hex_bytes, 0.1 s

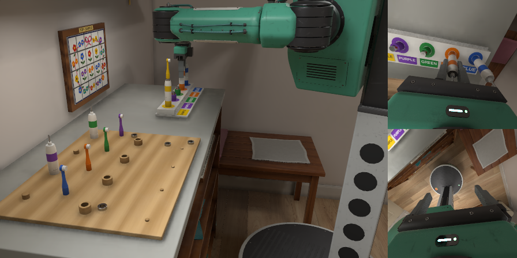R 312 90 1352, 0 100 0, 53 0 85, 110. L -45 328 1433, 0 100 0, 17 0 99, 23. Base. Camera 426, 1 38 93, 100 -2 0

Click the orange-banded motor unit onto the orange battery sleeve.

800800800800800800000800800800800800800FFF800800800
